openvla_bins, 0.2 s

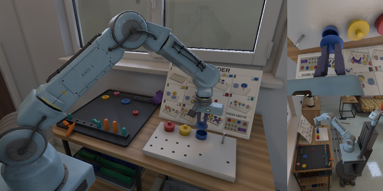R 231 106 751, 4 90 44, -90 -16 40, 13. Base. Camera 532, -3 -90 -44

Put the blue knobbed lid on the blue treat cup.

131 139 131 128 128 128 1 128 128 128
